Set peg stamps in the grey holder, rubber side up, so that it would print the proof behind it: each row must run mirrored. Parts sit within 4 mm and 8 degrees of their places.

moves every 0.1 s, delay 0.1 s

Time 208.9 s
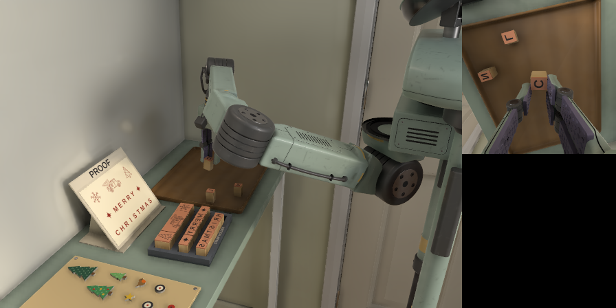C525 R488632532490599506414488549021e507579443

R514500436501488502500
R513500438501489502500
R511501446500490501500
R510502454500491501500
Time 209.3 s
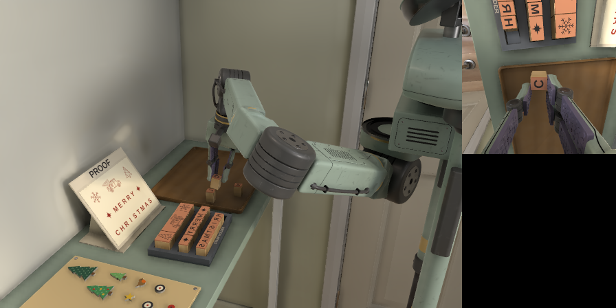C525 R494632505485599506407484534021e521579416

R507505467500494501500
R505510478500496501500
R502516489e506511491
R501520495
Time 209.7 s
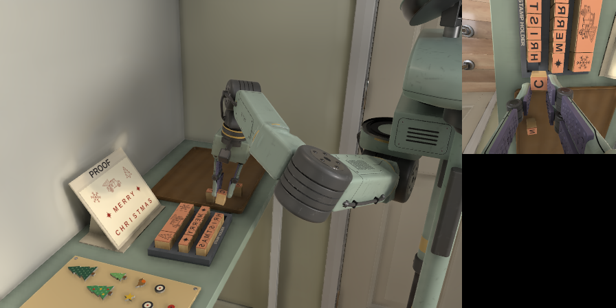C525 R497635492483598505405482526021e532582403

R500518499
R500512500
R500506501
R500502500
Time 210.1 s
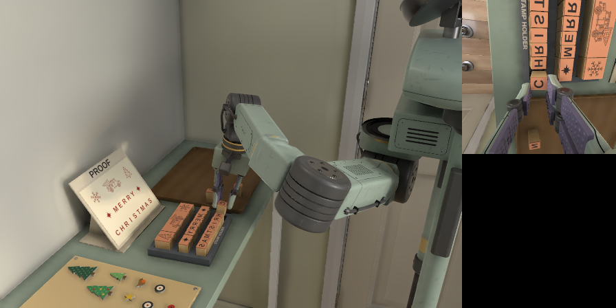C525 R497642492483598505405482526021e532586402

hold
R500500500
hold
R499502498
R499504497
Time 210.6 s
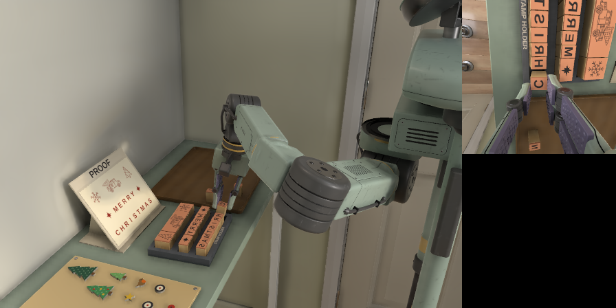C525 R497643492483598505405482526021e532586402

R501504497
R503503498500500499500
R501504500499500496500
R498505501498500493500
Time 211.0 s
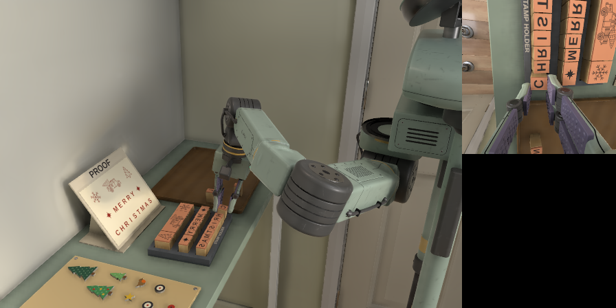C525 R497644491484599505405483526021e533587401

R497507501497500490500
R497506501497500490500
R498504501498500493500
R498502500499500497500
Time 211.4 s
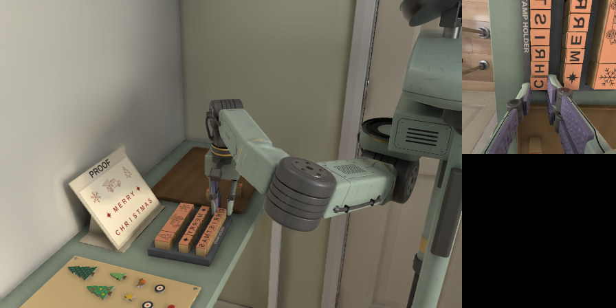C525 R496647491498600501404498526021e528587405

R499501500500500499500
R500500500
hold
hold
R500500500500500500510
